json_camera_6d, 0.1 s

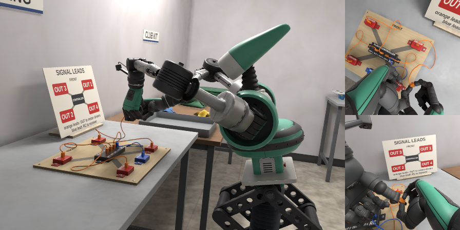R -151 17 1454, -57 74 -34, -74 -29 61, 2, tips 18 34 106, 18 58 107, 6 45 63, -10 43 56, -22 42 51. L -136 1 1425, 34 59 73, 55 -76 36, 12, tips 18 -28 107, 17 -66 108, 6 -44 74, -10 -40 66, -22 -39 59. Base. Camera 419, 8 -98 -19
{"right": {"position": [-0.151, 0.017, 1.454], "rotation": [-0.352, -0.603, -0.716, -0.739, -0.290, 0.608], "gripper": 0.002, "thumb": [0.018, 0.034, 0.106], "index": [0.018, 0.058, 0.107], "middle": [0.006, 0.045, 0.063], "ring": [-0.010, 0.043, 0.056], "little": [-0.022, 0.042, 0.051]}, "left": {"position": [-0.136, 0.001, 1.425], "rotation": [-0.761, -0.278, 0.586, 0.550, -0.755, 0.355], "gripper": 0.012, "thumb": [0.018, -0.028, 0.107], "index": [0.017, -0.066, 0.108], "middle": [0.006, -0.044, 0.074], "ring": [-0.010, -0.040, 0.066], "little": [-0.022, -0.039, 0.059]}, "base": [0.000, 0.000, 0.000]}

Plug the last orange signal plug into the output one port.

{"right": {"position": [-0.151, 0.016, 1.454], "rotation": [-0.352, -0.603, -0.716, -0.739, -0.290, 0.608], "gripper": 0.000, "thumb": [0.018, 0.041, 0.103], "index": [0.020, 0.052, 0.104], "middle": [0.007, 0.045, 0.063], "ring": [-0.010, 0.043, 0.056], "little": [-0.021, 0.042, 0.051]}, "left": {"position": [-0.143, 0.007, 1.447], "rotation": [-0.768, -0.265, 0.583, 0.540, -0.758, 0.366], "gripper": 0.012, "thumb": [0.018, -0.028, 0.107], "index": [0.017, -0.066, 0.108], "middle": [0.006, -0.044, 0.073], "ring": [-0.010, -0.040, 0.066], "little": [-0.022, -0.039, 0.059]}, "base": [0.000, 0.000, 0.000]}
